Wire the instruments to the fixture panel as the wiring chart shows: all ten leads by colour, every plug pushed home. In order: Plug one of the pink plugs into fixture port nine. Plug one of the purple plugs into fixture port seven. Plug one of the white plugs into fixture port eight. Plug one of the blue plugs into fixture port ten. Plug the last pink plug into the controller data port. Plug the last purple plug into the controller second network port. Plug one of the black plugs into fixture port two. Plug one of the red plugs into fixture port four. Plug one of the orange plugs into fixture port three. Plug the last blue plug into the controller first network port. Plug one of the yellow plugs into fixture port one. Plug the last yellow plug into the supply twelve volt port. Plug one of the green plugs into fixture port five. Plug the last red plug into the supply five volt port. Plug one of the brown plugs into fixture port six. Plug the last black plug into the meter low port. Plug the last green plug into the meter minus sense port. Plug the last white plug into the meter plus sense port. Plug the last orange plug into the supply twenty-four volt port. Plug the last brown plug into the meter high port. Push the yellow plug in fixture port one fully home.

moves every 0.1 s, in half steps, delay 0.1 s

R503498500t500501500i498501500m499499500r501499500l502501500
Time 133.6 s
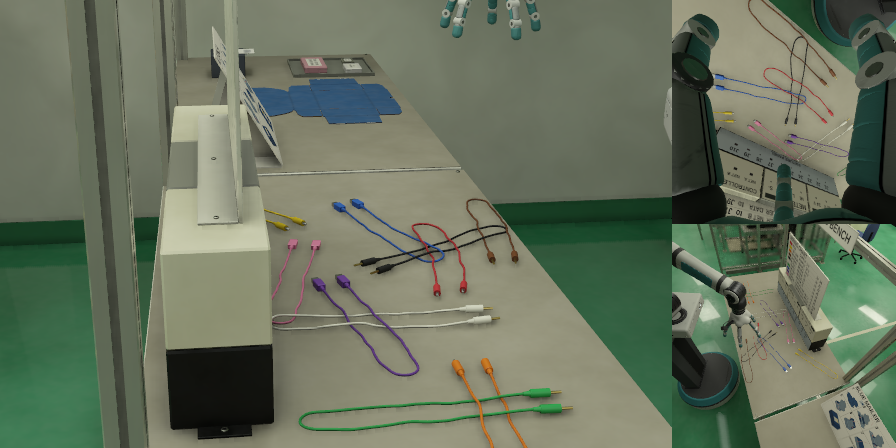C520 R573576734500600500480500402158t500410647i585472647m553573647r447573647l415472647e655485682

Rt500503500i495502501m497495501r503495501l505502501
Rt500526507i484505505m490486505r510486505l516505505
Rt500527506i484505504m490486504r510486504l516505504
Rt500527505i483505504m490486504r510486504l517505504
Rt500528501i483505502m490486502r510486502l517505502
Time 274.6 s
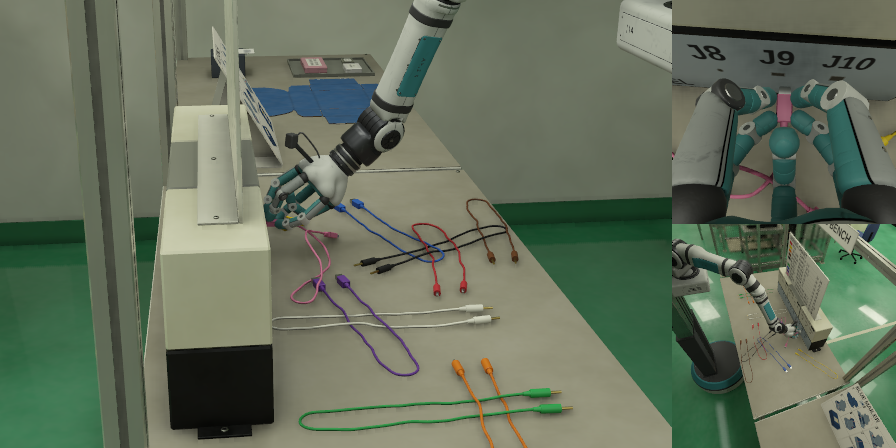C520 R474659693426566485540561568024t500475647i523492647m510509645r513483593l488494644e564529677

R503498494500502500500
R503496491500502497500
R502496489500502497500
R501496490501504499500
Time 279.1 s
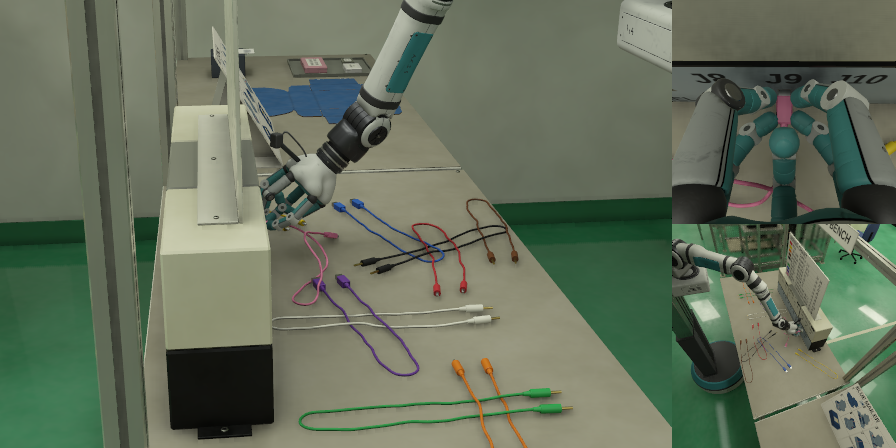C520 R470659690430570488548559565024t500475647i523492647m510509644r513483593l488494643e562528673

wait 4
R497496497499498507500
R494496497499498513500
R493498499499500516500
R491498497499500516500
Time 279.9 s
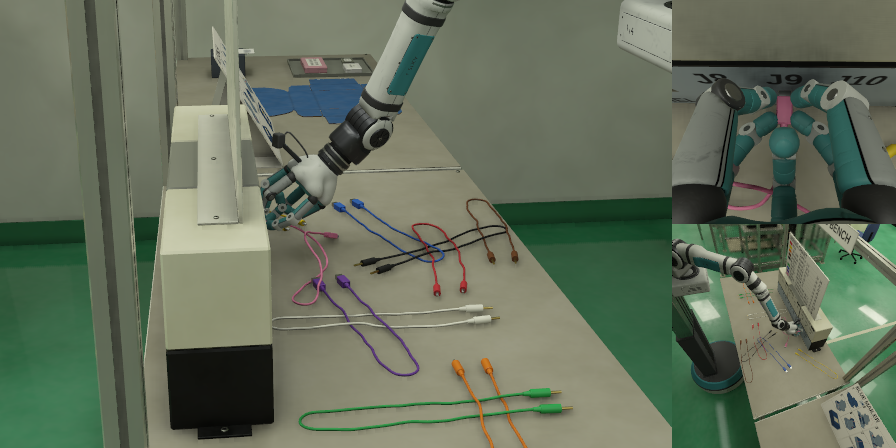C520 R470659690426566488545562564024t500475647i523492647m509510644r513483593l488495643e563530674

R491498497499500510500
hold
R493496499500500503500
R494496497
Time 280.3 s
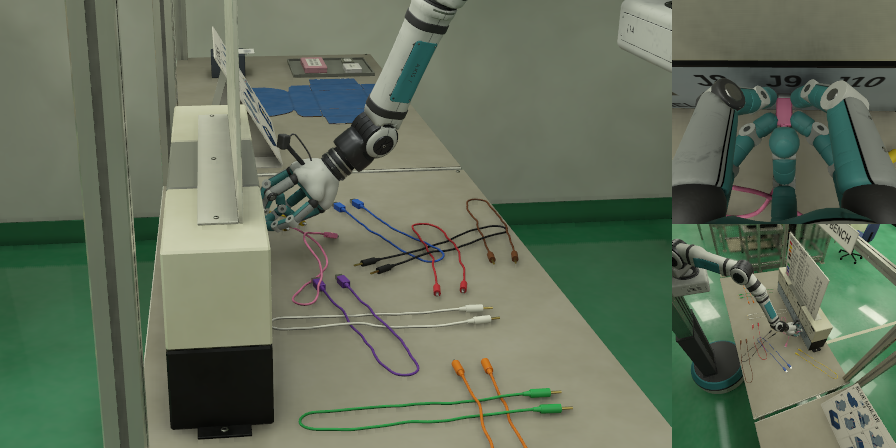C520 R469659690423562487542565564024t500475647i523492647m509510644r513483593l487495643e563532674

hold
R494496497500500503500
R491496497499500510500
R491496497499500516500
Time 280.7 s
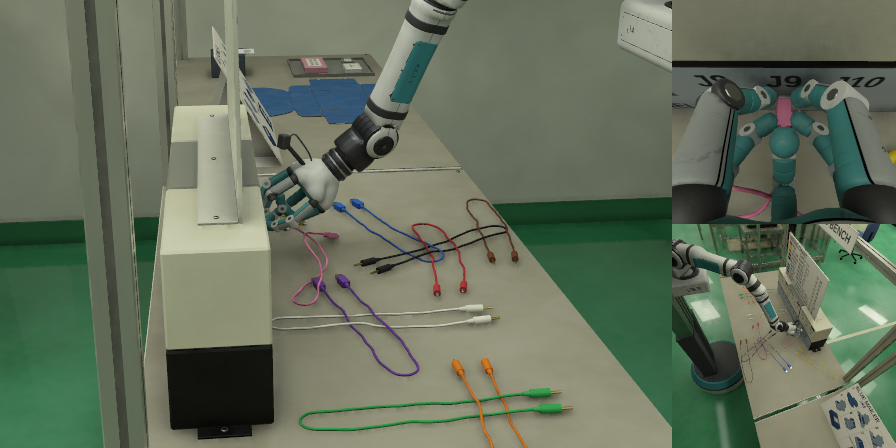C520 R469659690422561487541565564024t500475647i523492647m509510644r513483593l487495643e563532675

R489496498498500517500
R487496499498500517500
R493498499499500513500
Rt500500499
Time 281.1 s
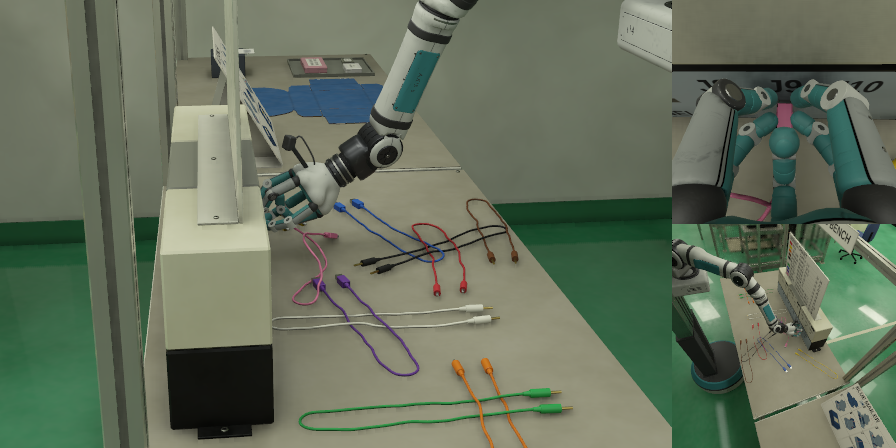C520 R468659690416553486534570562023t500476647i523492647m510510644r513483593l488495643e564536675

hold
hold
R496498499t500500501
R499498499
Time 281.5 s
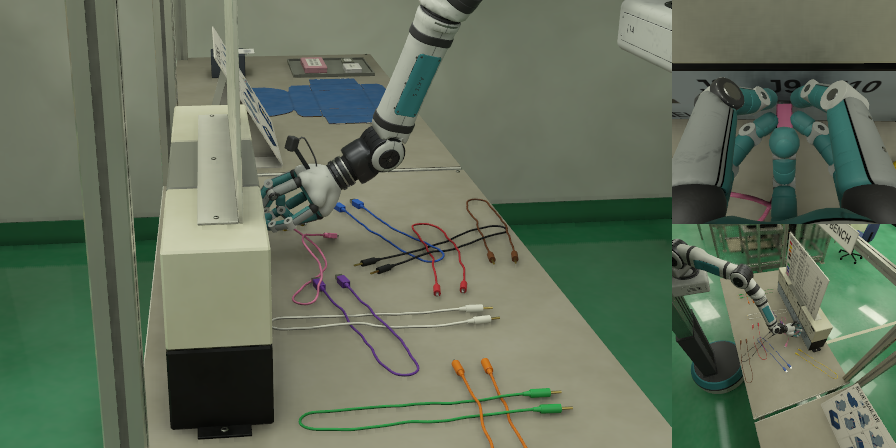C520 R468659690415551486533571562023t500476646i523492647m510510644r513483593l488495643e564537675

R500500497
R501500499
hold
hold
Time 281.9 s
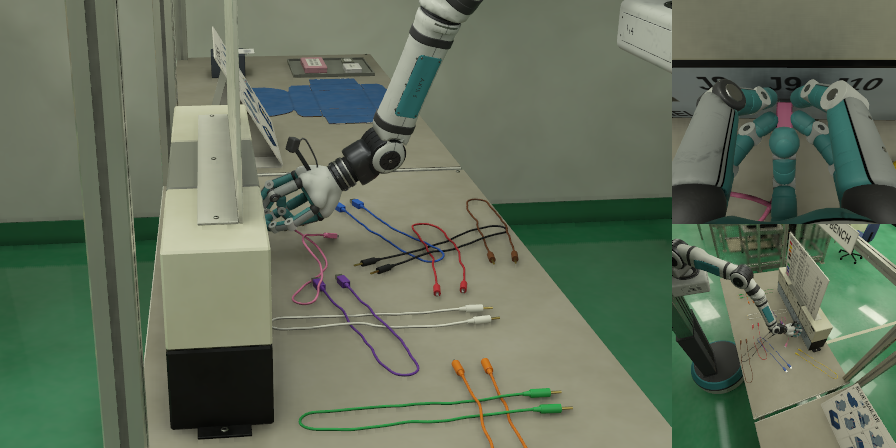C520 R469659690415551486533571562023t500476647i523492647m510509644r513483593l488494643e564537676

Rm502503499l496499499
Rm504506500l493498500
Rm504506500
Rm504506500l493498500
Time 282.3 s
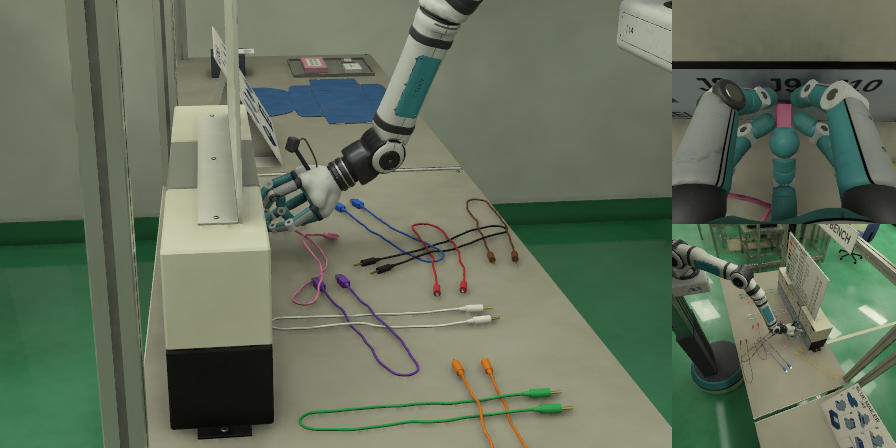C520 R468659690415551486532571562026t500476647i523492647m512513644r513483593l484493642e564537675

Rt500500499l494498499
Rt500500498m501501500l497499499
Rt500499499m499500501l499500501
Rt500499501m498499502l503502502
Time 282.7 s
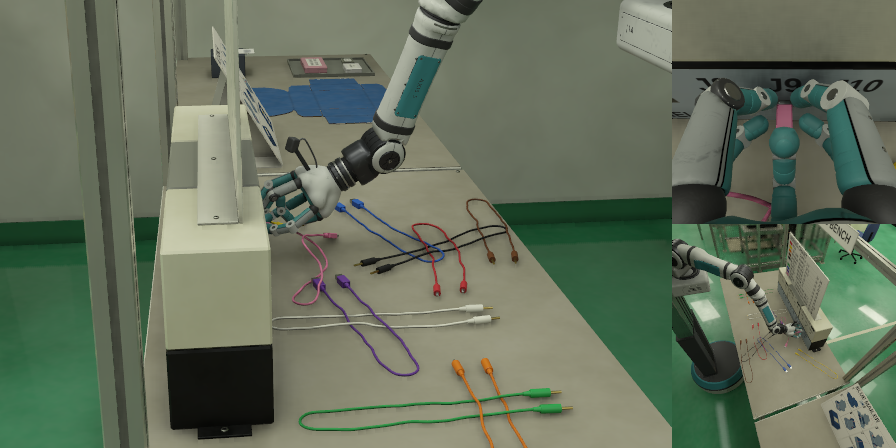C520 R468659690415551486532571562029t500476645i523492647m515517644r513483593l478491641e564537675

Rm497499502l505503501
Rm498500502l504502501
Rl502501502
Rl499500503
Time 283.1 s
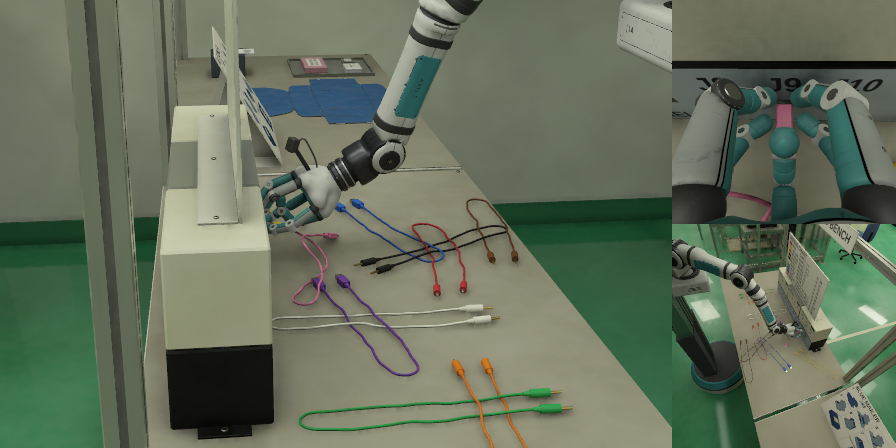C520 R468659690415551486532571562029t500475647i523492647m513517647r513483593l482494645e564537675

hold
R506498500501500496500
R510498501503500491500
R516498501504502484500
R517498502506502481500
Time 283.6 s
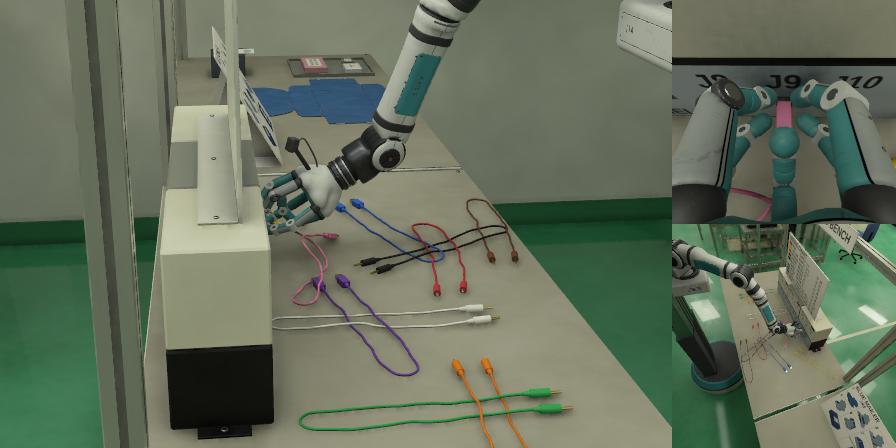C520 R469659690417553487535570563029t500475647i523492647m513517647r513483593l481493646e564536675

R516498501505502483500
R511498500504502487500
R506498500
hold
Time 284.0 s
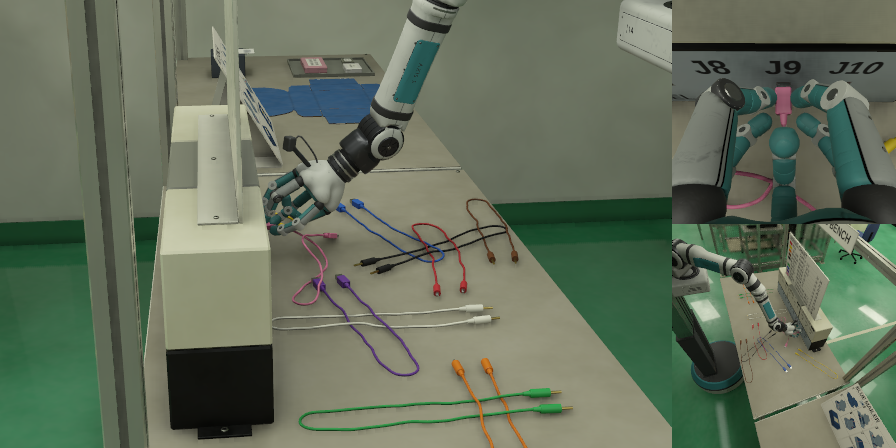C520 R472660691424564491544562565029t500475647i523492647m513517647r513483593l481493646e563529674

R503498500
hold
Rm496494500l507503500
Rm494492498l508503498
Rm494492497l510503497
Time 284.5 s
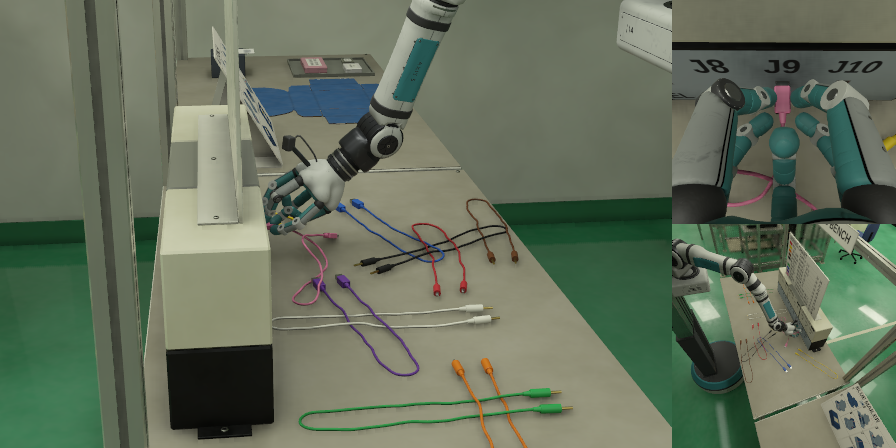C520 R472660691424564491544562565027t500475647i523492647m511514647r513483593l484495647e563529674

Rm493490495l511504495
Rm493491495l510503496
Rm493491495l510503495
Rm492491493l511504494
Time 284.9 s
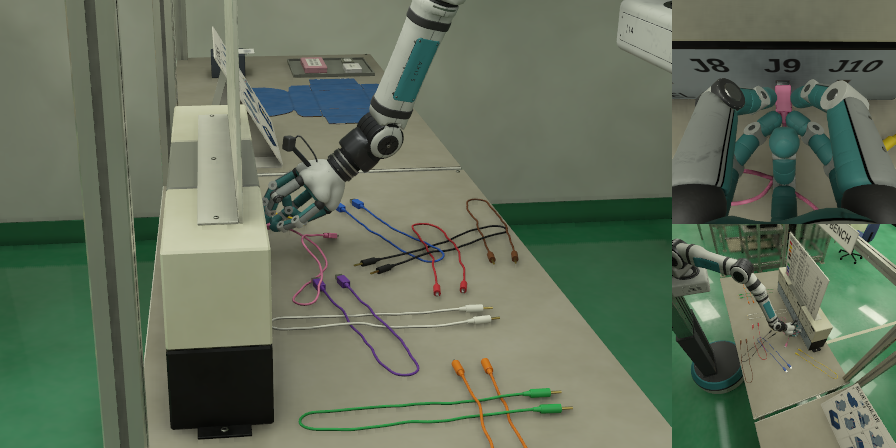C520 R473660691424564491544562565021t500475647i523492647m506507645r513483593l491496645e563529674

Rl511505493
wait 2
R494496497
R488494495
R484490494
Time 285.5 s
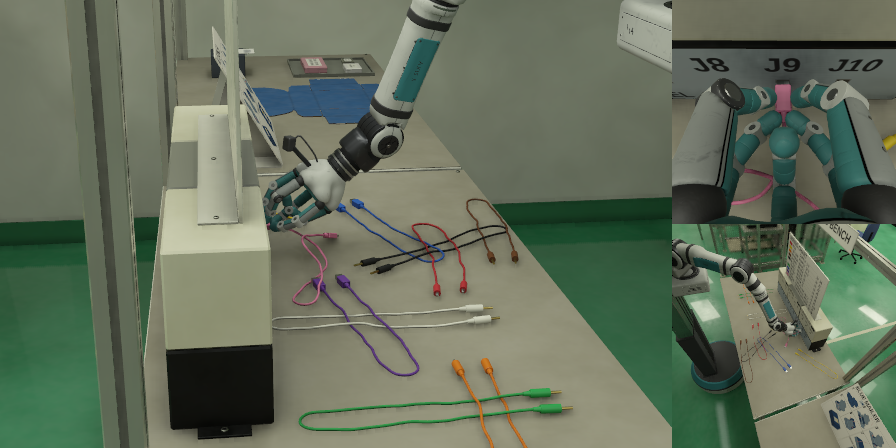C520 R473660691424564491544562565021t500475647i523492647m506507645r513483593l491497645e563530674

R481488496
R483490498m494488492l513502492
Rm495487492l514500492
hold
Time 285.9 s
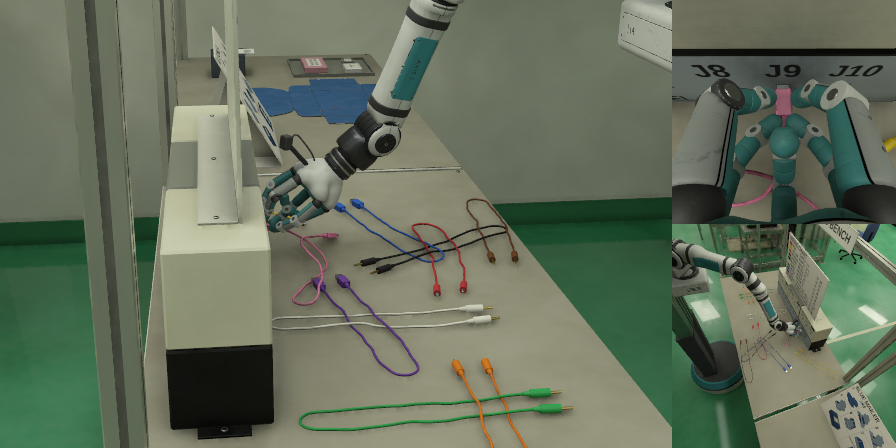C520 R472659690425565491545562565022t500475647i523492647m504510645r513483593l489500645e562529674

hold
Rl513500493
hold
hold
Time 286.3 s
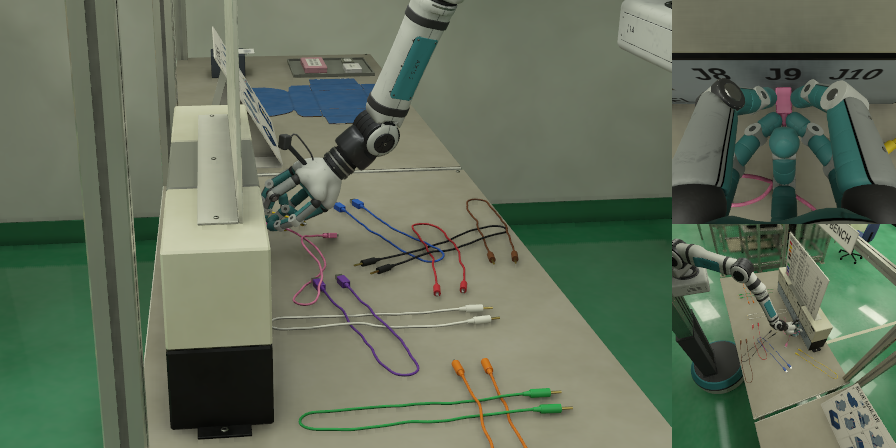C520 R471659690424565491545562565021t500475647i523492647m505509645r513483593l490498645e562529674

R487494496
R484492496
R480492495
R479492497
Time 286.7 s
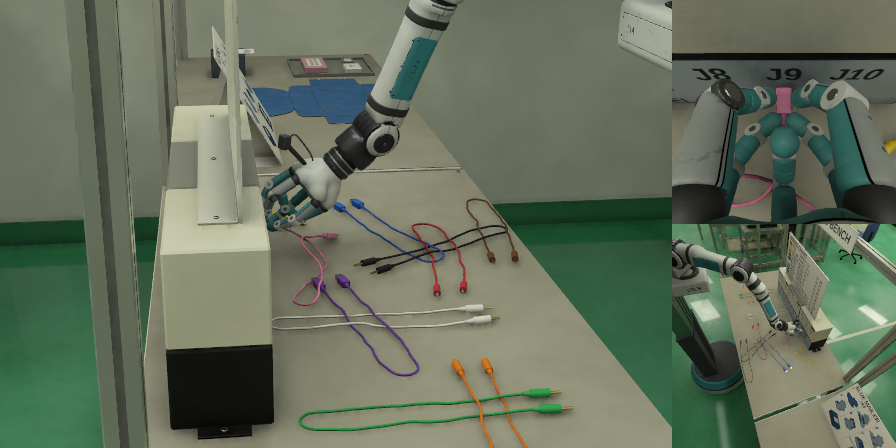C520 R471659690425565491545562565022t500475647i523492647m505509645r513483593l489498645e562529673

hold
R481494496
R486496498
R491498497
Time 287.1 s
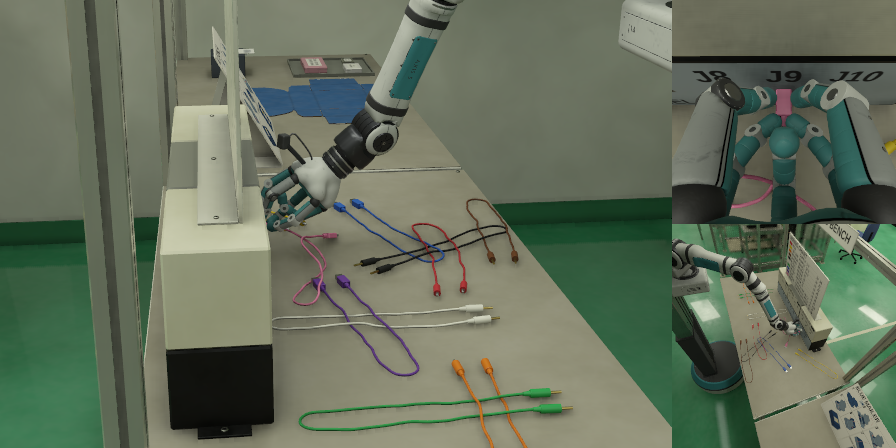C520 R471659690425565491545561565022t500475647i523492647m504510645r513483593l489499646e562529673

R491500497
hold
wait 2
Rm504506500l493498500
hold
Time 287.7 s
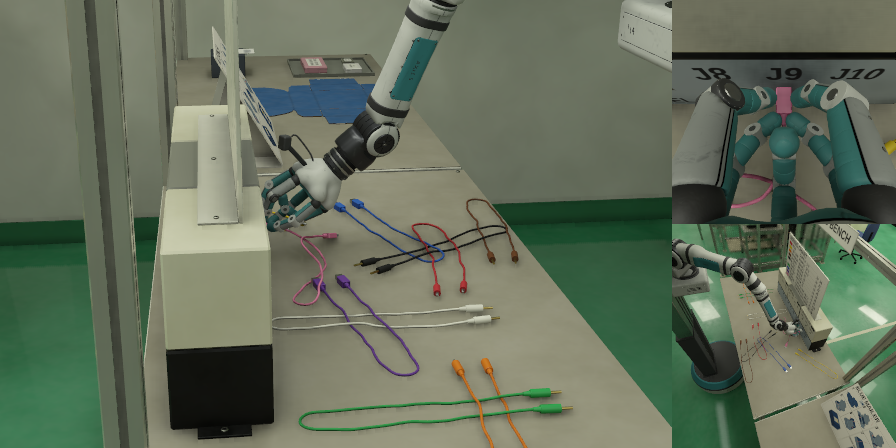C520 R471659690424565491545562565021t500475647i523492647m505509645r513483593l490498645e562530674

Rm505505500
Rm506504500l494495500
Rm507504500l494495500
Rm505505500l495497500
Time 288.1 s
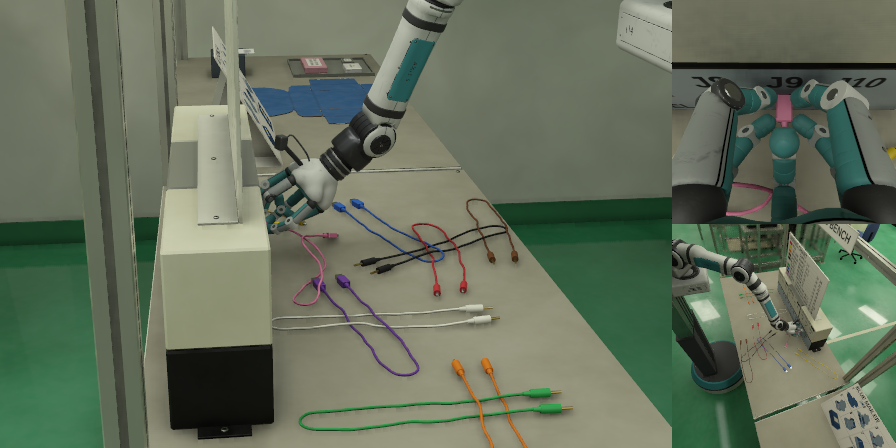C520 R469659690424564491544562565027t500475647i523492647m510515644r513483593l482495644e562530673

Rm501502502l498500502
Rm499500502l501501502
Rm498498502
hold
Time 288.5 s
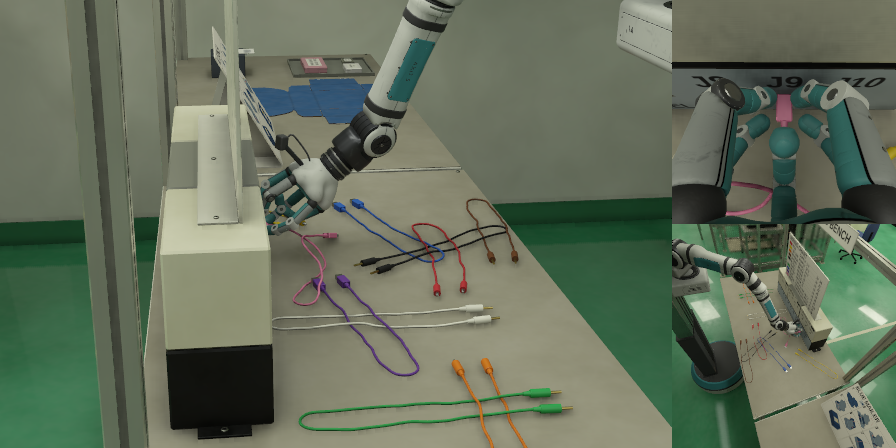C520 R469659690424564491544562565030t500475647i523492647m513518646r513483593l479493646e562530673

hold
R506492500
R511486500
R523476502
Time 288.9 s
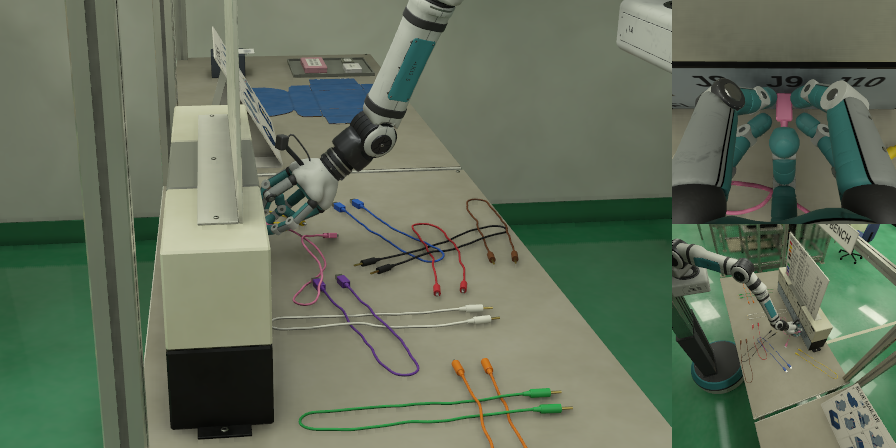C520 R470658690424564491544562565028t500475647i523492647m512517647r513483593l480494647e562528674

R531470502500500497500
R537466501500498494500
R541468497501496490500
R539476479501494487500
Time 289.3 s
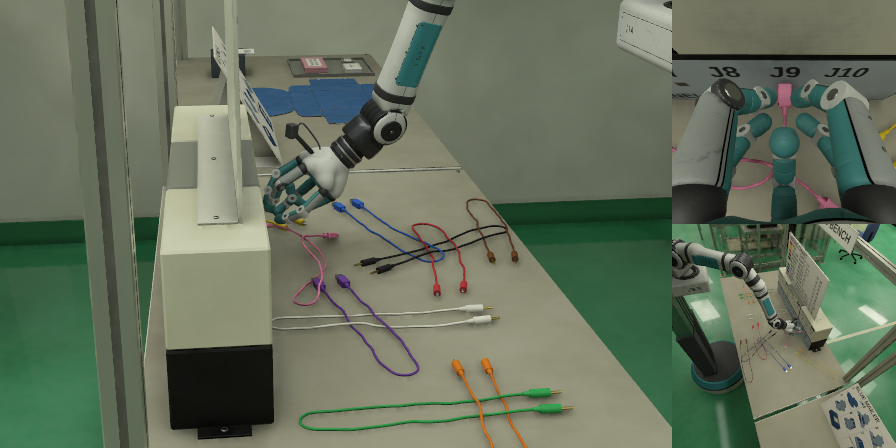C520 R475653690425566490545561565028t500475647i523492647m512516647r513483593l480494647e563521675

R537484455501494484500
R534492425501494484500
R532496404502494486500
R533498391502494489500
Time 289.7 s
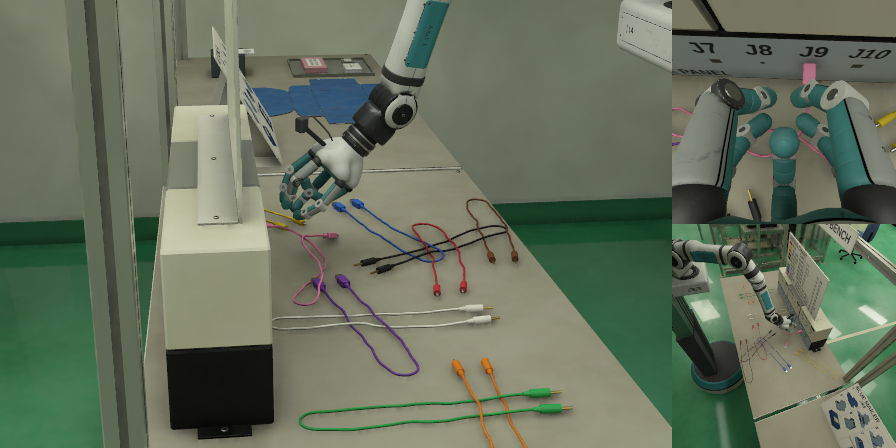C520 R484650681433573488549556567028t500475647i523492647m512516647r513483593l480494647e563511671

R534498387503494491500
R534498387501496493500
R533500391501496493500
R532510401501496493500
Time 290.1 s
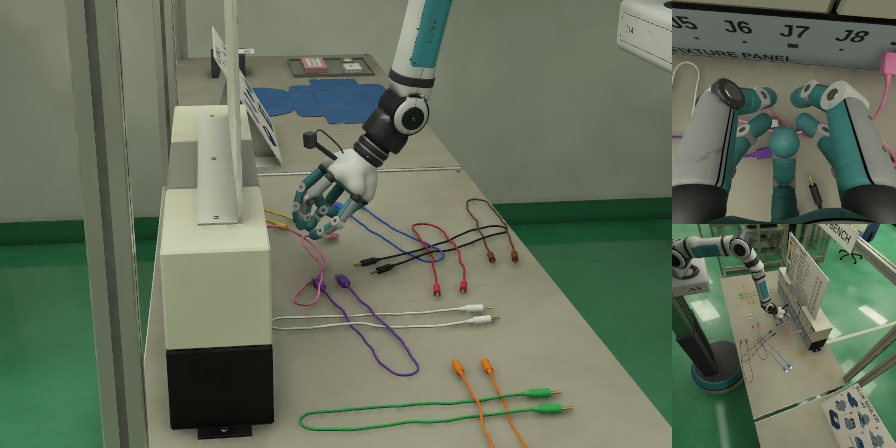C520 R492650654439578487550550570028t500475647i523492647m512516647r513483593l480494647e558503653

R528518417501498496500
R521528443500498497500
R514532464500498497500
R508530483
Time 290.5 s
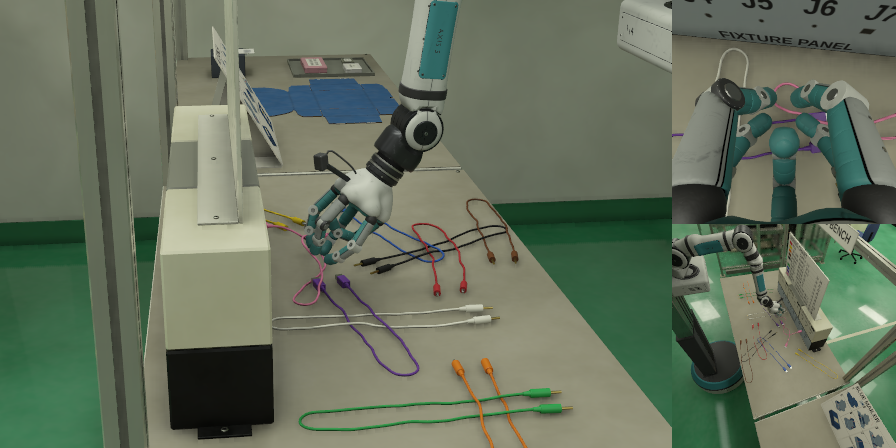C520 R497654639442580487550548572028t500475647i523492647m512516647r513483593l480494647e556504645

R504524496
R501512501
hold
hold
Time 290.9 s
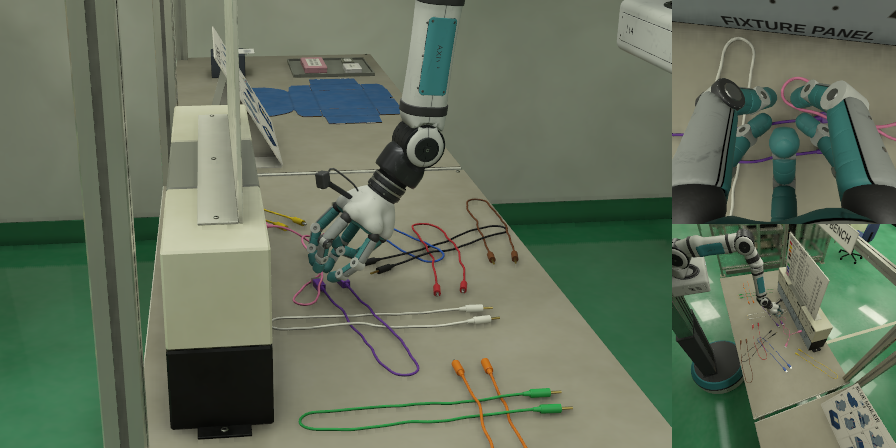C520 R497660637443581487550548572028t500475647i523492647m512516647r513483593l480494647e555509643

R494504500
R486510498
R477520495500498500500
R470526494
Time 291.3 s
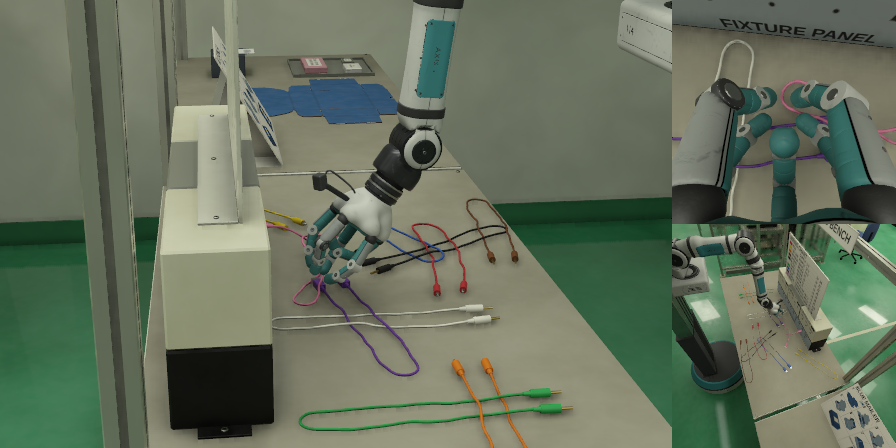C520 R495661636443581486550548572028t500475647i523492647m512516647r513483593l480494647e554512643

R470532494
R474534495
R486532498500498500500
R496524499
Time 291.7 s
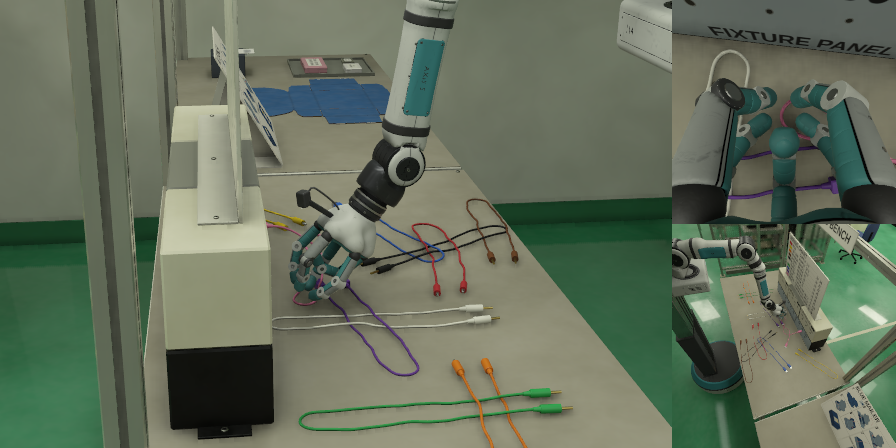C520 R489668635443581486550548572028t500475647i523492647m512516647r513483593l480494647e553519642

R501514501
R501508501
hold
Rm499502501l499502501
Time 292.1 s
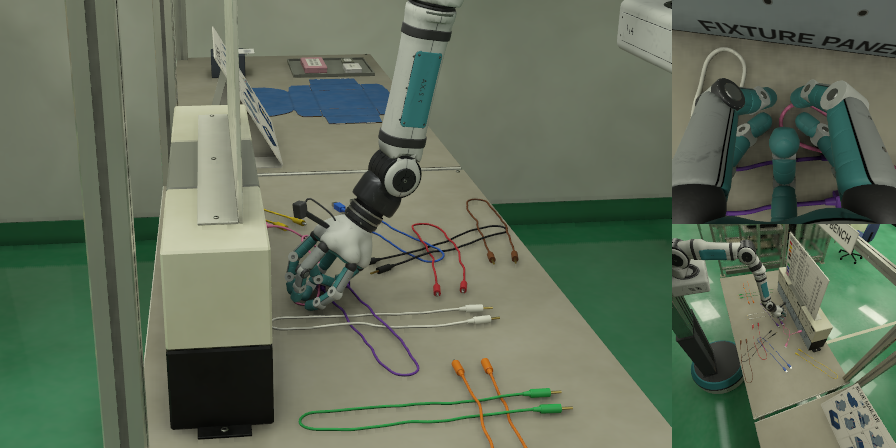C520 R488672635443581486549548573028t500475647i523492647m512515646r513483593l481493646e553523642

Rm499504501l499503501
Rm498505501l498504501
Rm493496500l506505500
Rm492492497l511506496
Rm493493497l509505496
Rm498499499l503502498
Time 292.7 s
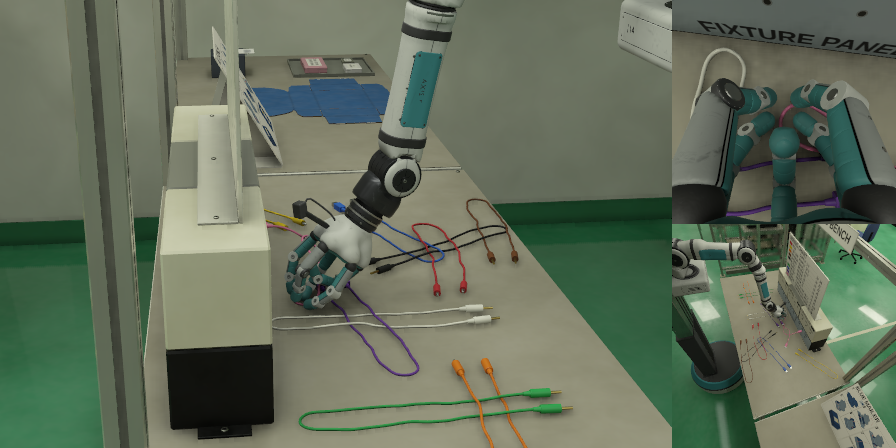C520 R488672635443581486549548573025t500475647i523492647m509512646r513483593l486495646e553523642

Rm497498499l503502498
Rm496497499
Rm495496498
hold
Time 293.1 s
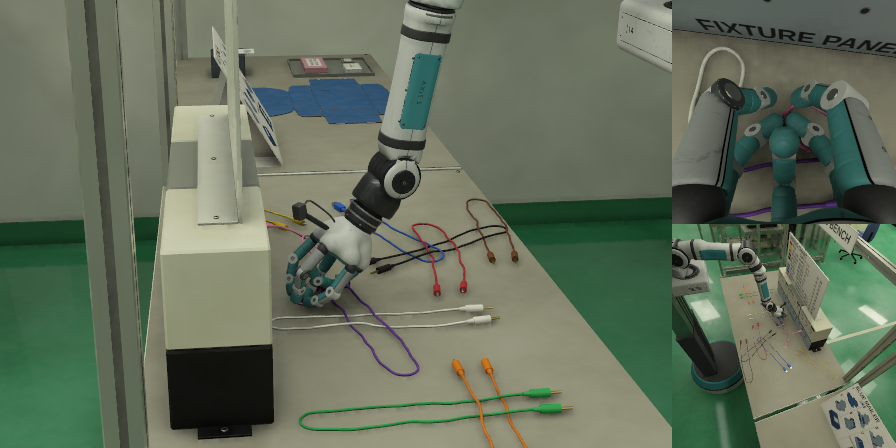C520 R488672635443581486549548573020t500475647i523492647m504507644r513483593l492499643e553524642

hold
hold
hold
R499498499500492503500
R494498495499484504500
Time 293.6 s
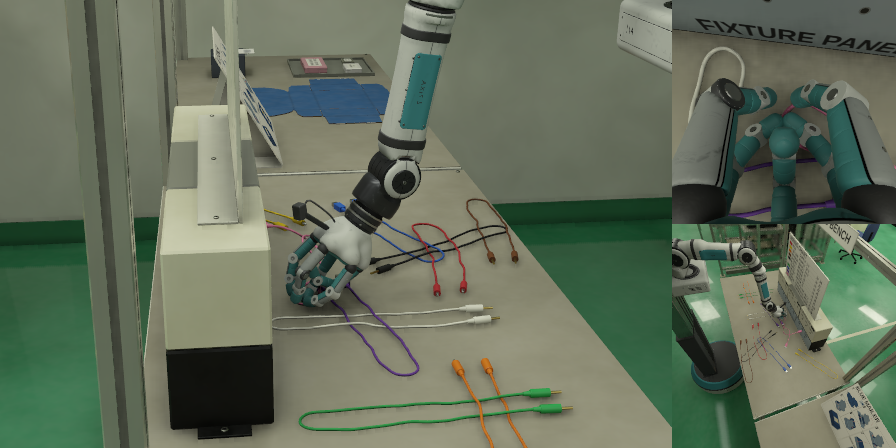C520 R488672635443581485549548573019t500475647i523492647m503506644r513483593l492499643e553524642

R490498493497476503500
R486498492497468506500
R483498492497464506500
R486500492497466506500
